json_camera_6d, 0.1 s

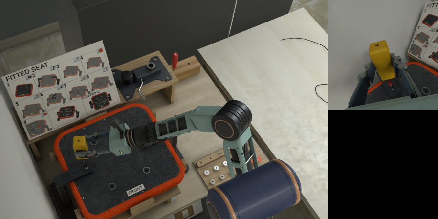R -297 137 1617, -95 20 25, -4 -84 54, 41. Base. Camera 1865, 3 -54 -84
{"arm": {"position": [-0.297, 0.137, 1.617], "rotation": [-0.320, -0.505, -0.802, -0.036, -0.839, 0.543], "gripper": 0.041}, "base": [0.000, 0.000, 0.000]}

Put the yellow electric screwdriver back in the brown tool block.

{"arm": {"position": [-0.293, 0.130, 1.610], "rotation": [-0.337, -0.503, -0.796, -0.035, -0.838, 0.544], "gripper": 0.028}, "base": [0.000, 0.000, 0.000]}
